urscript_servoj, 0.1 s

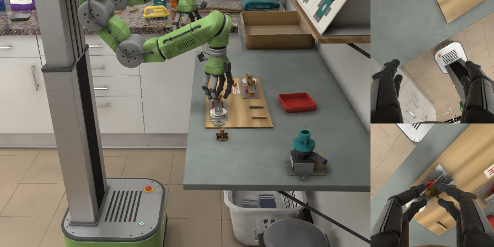R joints 6 -2 30 86 117 152 63, 480 -238 58, 1 0 -100, 67 74 0, 22, tips 19 -19 147, 18 19 146, -18 19 147, -18 -19 147. L joints -10 -55 93 79 73 -161 140, 362 145 167, 0 -2 -100, -52 -85 2, 126, tips 18 74 147, 18 -74 147, -18 -74 147, -18 74 147. Torso joints 808. Base. Camera 458 -1664 726, -6 88 -48, 100 5 -3
servoj([0.0980, -0.0324, 0.5320, 1.5020, 2.0339, 2.6483, 1.1011]) # right
rq_move(210) # right
set_thumb([0.019, -0.019, 0.147]) # right
set_index([0.018, 0.019, 0.146]) # right
set_middle([-0.018, 0.019, 0.147]) # right
set_ring([-0.018, -0.019, 0.147]) # right
servoj([-0.1675, -0.9524, 1.6293, 1.3802, 1.2733, -2.8131, 2.4488]) # left
rq_move(0) # left
set_thumb([0.018, 0.074, 0.147]) # left
set_index([0.018, -0.074, 0.147]) # left
set_middle([-0.018, -0.074, 0.147]) # left
set_ring([-0.018, 0.074, 0.147]) # left
set_torso([0.808])
set_base([0.000, 0.000, 0.0000])

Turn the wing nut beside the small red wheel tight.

servoj([0.1005, -0.0771, 0.6238, 1.4351, 2.0785, 2.6007, 0.6299]) # right
set_thumb([0.019, -0.020, 0.147]) # right
set_middle([-0.018, 0.020, 0.147]) # right
